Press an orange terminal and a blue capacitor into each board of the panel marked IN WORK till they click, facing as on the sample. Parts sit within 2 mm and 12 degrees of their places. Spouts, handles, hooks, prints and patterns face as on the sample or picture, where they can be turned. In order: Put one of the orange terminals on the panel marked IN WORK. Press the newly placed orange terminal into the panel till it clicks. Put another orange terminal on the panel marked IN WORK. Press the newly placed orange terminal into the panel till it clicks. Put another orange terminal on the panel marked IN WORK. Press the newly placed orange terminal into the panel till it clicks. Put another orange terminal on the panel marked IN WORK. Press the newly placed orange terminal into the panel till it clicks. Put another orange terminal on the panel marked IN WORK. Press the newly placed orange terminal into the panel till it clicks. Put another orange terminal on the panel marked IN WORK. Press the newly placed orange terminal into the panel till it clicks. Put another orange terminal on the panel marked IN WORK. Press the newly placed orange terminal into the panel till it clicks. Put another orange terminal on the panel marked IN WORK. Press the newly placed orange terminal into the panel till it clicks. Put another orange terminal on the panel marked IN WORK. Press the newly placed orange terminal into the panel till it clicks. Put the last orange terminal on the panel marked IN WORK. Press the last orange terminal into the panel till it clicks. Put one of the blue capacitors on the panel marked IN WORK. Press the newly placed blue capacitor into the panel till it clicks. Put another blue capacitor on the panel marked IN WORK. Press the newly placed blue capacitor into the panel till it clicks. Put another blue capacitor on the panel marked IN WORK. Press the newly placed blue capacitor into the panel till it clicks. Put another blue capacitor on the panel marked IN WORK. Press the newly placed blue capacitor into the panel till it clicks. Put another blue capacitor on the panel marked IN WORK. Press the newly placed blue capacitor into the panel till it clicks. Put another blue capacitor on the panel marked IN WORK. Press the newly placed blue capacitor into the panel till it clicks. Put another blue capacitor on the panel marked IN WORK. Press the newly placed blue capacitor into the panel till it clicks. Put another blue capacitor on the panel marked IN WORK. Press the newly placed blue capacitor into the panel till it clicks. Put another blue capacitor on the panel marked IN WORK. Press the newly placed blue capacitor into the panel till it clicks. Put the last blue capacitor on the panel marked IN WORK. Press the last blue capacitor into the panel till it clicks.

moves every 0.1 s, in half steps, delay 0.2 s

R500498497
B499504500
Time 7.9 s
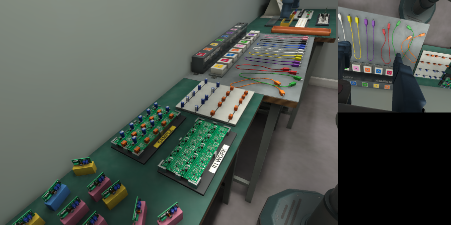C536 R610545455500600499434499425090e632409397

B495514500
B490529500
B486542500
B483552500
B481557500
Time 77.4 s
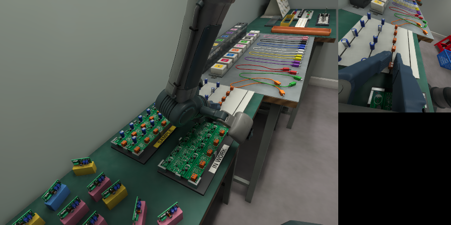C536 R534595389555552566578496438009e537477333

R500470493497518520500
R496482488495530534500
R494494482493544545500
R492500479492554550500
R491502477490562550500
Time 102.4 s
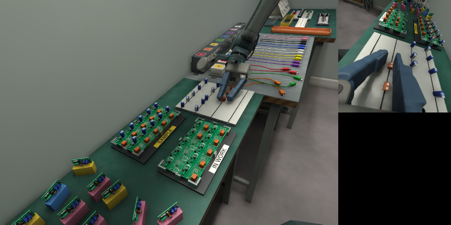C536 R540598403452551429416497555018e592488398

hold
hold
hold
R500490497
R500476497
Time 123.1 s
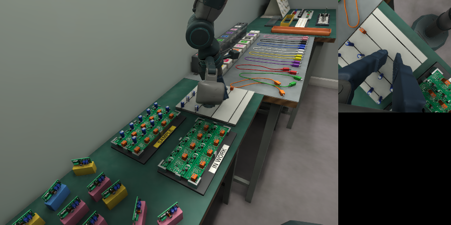C536 R544593400539590520507519402018e558453358

R550494578516430454500
R550494578516434448500
R547494574515438447500
R542496564512450449500
R535500551511462454500
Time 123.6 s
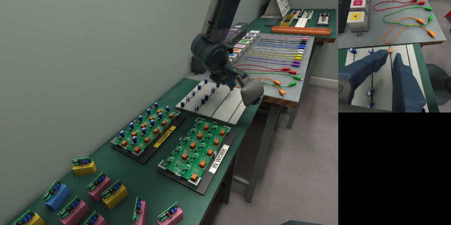C536 R558592422548564560573509432018e555461360

R522506533509476468500
R515510517505488484500
R506508505504496495500
R504506499502498499500
hold
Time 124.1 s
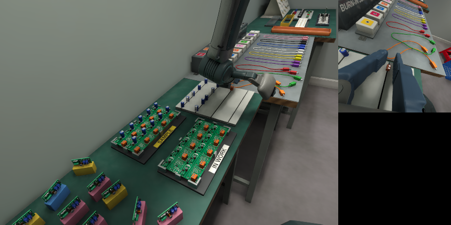C536 R562593428550552570583496444018e554470363

hold
hold
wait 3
R501512502500498500500
R501524504500496500500
R498524504
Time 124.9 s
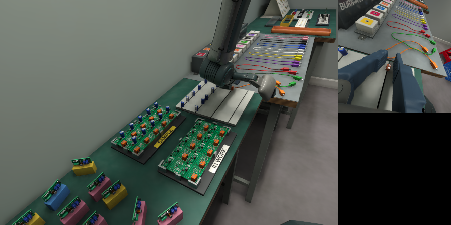C536 R562596428549552570583496445018e554472364

R497514502
hold
R502500499500500500482
hold
hold
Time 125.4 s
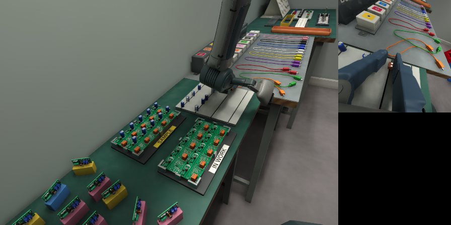C536 R561599429548551571584496446018e553476364

hold
hold
hold
R502494499
R502482499
R502468499
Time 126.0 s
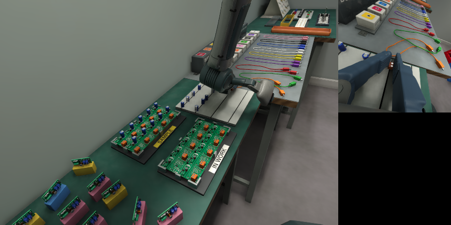C536 R561599429548551571584496446009e553475364

R499460496501502504500
R493460488499508508500
R483470470495518521500
R472482451493530535500
R460494433490544547500
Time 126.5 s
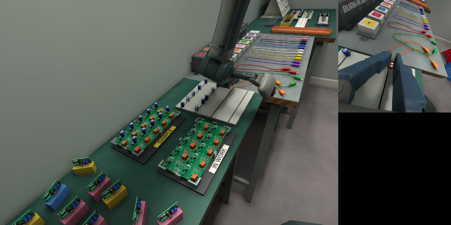C536 R559591426548556567580502441009e554466362

R453500420486556552500
R449502414485564553500
R447504412484568549500
R445502412483570545500
R445502412484574542500
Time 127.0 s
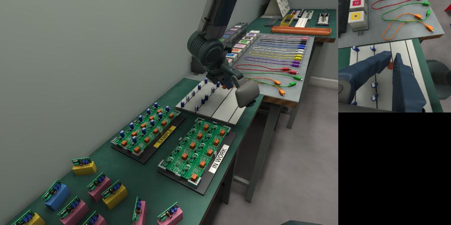C536 R547591406544581538536522409009e555455356

R446502410483576537500
R447500412479578533500
R445500412479580528500
R445500412476580525500
R446500410475580521500
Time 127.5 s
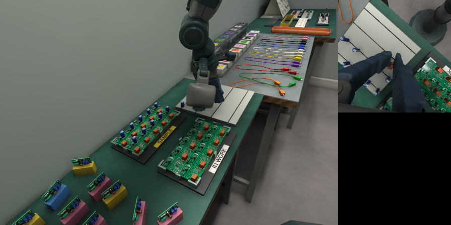C536 R532592383528596499465509407009e557450354

R446498410473580517500
R445498412468580514500
R445496412466580511500
R445496412462580509500
R445496412459578505500
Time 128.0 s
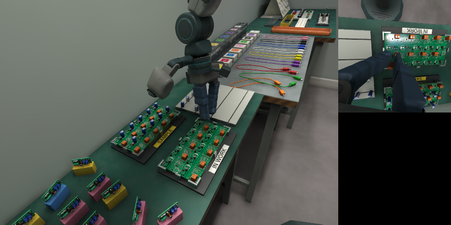C536 R516592360501593464412483455009e557451355

R445496412455574503500
R445494412450570500500
R445494412446568498500
R445494416443562497500
R453498426448552496500
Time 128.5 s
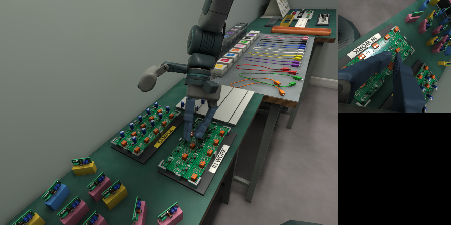C536 R500590338468573440406479526009e554457355

R462502441455540496500
R476508461469524498500
R489510478482512499500
R498508491
R503506498497502500500
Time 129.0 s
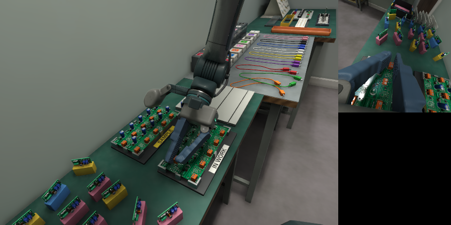C536 R491591325450553432418495557009e548468354

hold
R503500500
hold
hold
hold
